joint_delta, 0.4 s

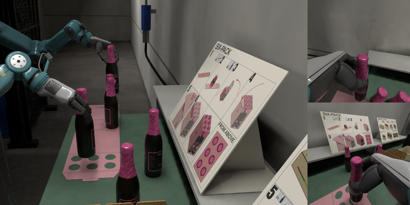R joints 26 39 -23 126 10 -85 100, 533 -256 209, 49 40 -78, 64 -77 0, 34, tips 14 22 124, 21 70 125, 4 73 125. L joints 46 39 -28 108 31 -72 84, 616 223 270, 38 -56 -73, -83 -56 -1, 34, tips 15 -22 124, 21 -70 125, 4 -73 126. Torso joints 310. Base. Camera 646 -1143 540, 11 94 -33, 99 -12 2

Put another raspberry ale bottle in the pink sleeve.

R550429429495450448508485t505529491i499483495m500490497 L376499478697334383669486t504471491i499518495m501512497 T501 B500500500
